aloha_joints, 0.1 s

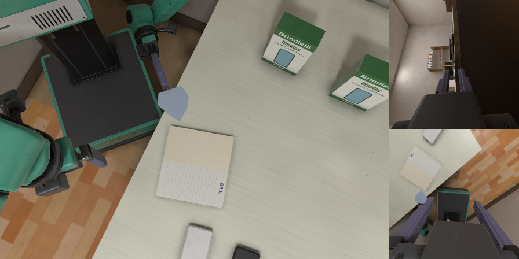R joints 125 7 -110 57 -53 98 -134, 449 24 386, 0 0 -100, 0 -100 0, 80. L joints -4 51 -101 76 -89 -103 68, 214 230 3, 100 0 -1, -1 -5 -100, 17. Torso joints 619. Camera 569 186 958, -20 8 -98, 35 94 1
[-0.070, 0.889, -1.756, 1.333, -1.550, -1.806, 1.179, 0.21, 2.190, 0.126, -1.917, 0.997, -0.925, 1.711, -2.335, 1.00, 0.619]

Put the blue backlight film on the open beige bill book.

[-0.035, 0.899, -1.753, 1.318, -1.570, -1.768, 1.150, 0.21, 2.190, 0.126, -1.917, 0.997, -0.925, 1.711, -2.335, 1.00, 0.619]
